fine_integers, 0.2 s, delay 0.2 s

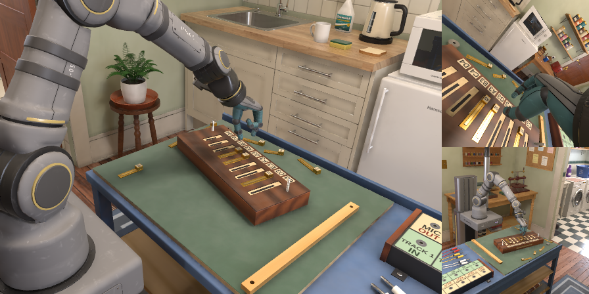R 569 32 122, 2 -5 -100, 97 -26 3, 14, tips 13 21 104, 13 57 105, 5 37 62. Base. Camera -59 -484 540, 63 60 -49, 71 -70 5
56875,3165,12172,24555,18836,-212,1362,1257,2095,10438,1291,5738,10532,520,3696,6178,0,0,0

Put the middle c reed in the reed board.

56889,3173,12140,24553,18840,-216,1344,1318,2043,10438,1285,5707,10530,516,3713,6172,795,5444,-19
